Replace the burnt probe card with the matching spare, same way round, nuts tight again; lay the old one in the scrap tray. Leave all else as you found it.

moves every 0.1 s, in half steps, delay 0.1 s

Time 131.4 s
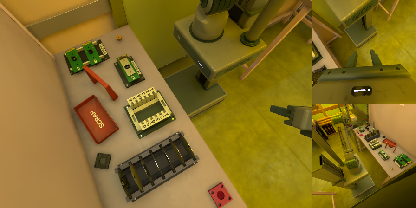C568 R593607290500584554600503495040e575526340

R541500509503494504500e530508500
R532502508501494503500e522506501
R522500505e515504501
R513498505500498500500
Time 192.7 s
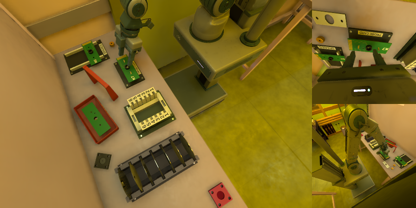C568 R463630356471594484568508427055e528505390

R501500562528424490500
R502502563525424491500
R501502564522424489500
R501506564521424486500
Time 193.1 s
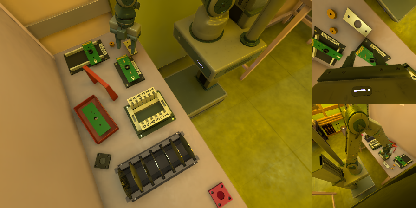C568 R463630369484598491596514475055e526505397

R501510562518422487500
R501524557514426487500
R502538551510436485500
R501546532507460490500
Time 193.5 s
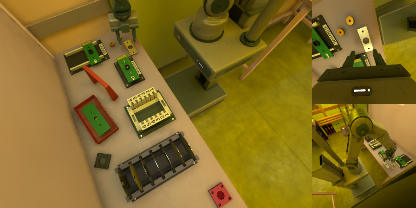C568 R463632382496600497595505531055e521507402

R500542513504482497500
R501526503500494500500
R500508500500498500500
hold
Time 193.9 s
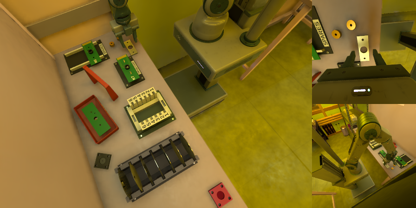C568 R463640386501600499587500549055e513510404

hold
R500514500
R500526500
R499532497
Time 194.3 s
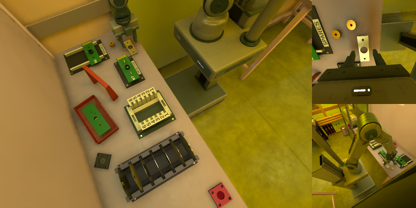C568 R463641386500600500587500549055e512511403

R498528499
R500520500
R500510500
hold
